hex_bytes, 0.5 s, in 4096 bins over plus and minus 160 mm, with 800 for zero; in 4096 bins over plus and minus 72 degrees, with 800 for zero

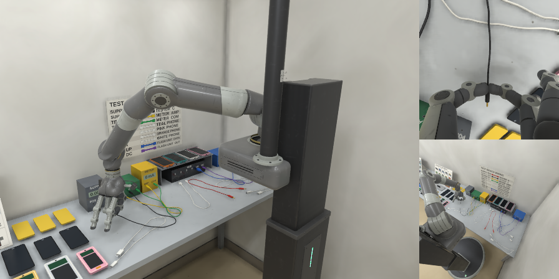R -392 675 1095, -2 100 -5, -25 -6 -97, 0, tips 0 -14 158, 30 106 170, 0 7 160, -30 106 171. Base. Camera 721, 0 30 96, 100 -1 0

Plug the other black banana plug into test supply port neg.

7156E87F782C7D6966FFF80081A7F48007AC83A8007D97ED80078D83A800800800
